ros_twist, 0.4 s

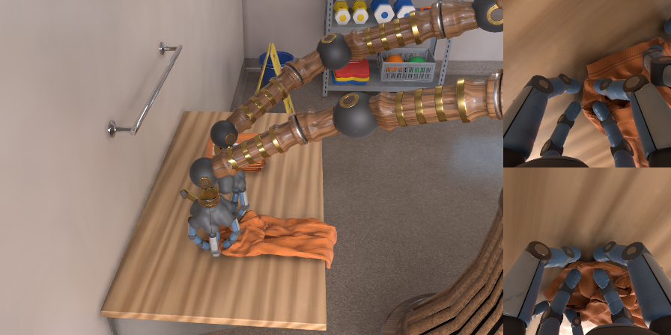R 826 -115 19, 2 10 -100, -91 41 2, 35, tips 0 -27 179, 27 0 178, 0 27 179, -28 0 179. L 844 29 24, -2 -11 -99, 13 -99 10, 36, tips 0 28 179, 27 0 179, 0 -28 179, -27 0 179. Base. Camera 642 1137 1080, 7 -82 -57, -100 -6 -3

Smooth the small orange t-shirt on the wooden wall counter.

right_twist: {linear: {x: 0.000, y: -0.001, z: 0.001}, angular: {x: 0.00, y: 0.00, z: 0.00}}
right_gripper: {position: 0.036}
right_thumb: {thumb_x: 0.000, thumb_y: 0.000, thumb_z: 0.000}
right_index: {index_x: 0.001, index_y: 0.001, index_z: 0.002}
right_middle: {middle_x: 0.000, middle_y: 0.000, middle_z: 0.000}
right_ring: {ring_x: 0.000, ring_y: 0.000, ring_z: 0.000}
left_twist: {linear: {x: 0.001, y: 0.001, z: -0.006}, angular: {x: 0.00, y: 0.00, z: 0.00}}
left_gripper: {position: 0.036}
left_thumb: {thumb_x: 0.000, thumb_y: 0.000, thumb_z: 0.000}
left_index: {index_x: 0.000, index_y: 0.000, index_z: 0.000}
left_middle: {middle_x: 0.000, middle_y: 0.000, middle_z: 0.000}
left_ring: {ring_x: 0.000, ring_y: 0.000, ring_z: 0.000}
cmd_vel: {linear: {x: 0.000, y: 0.000}, angular: {z: 0.000}}
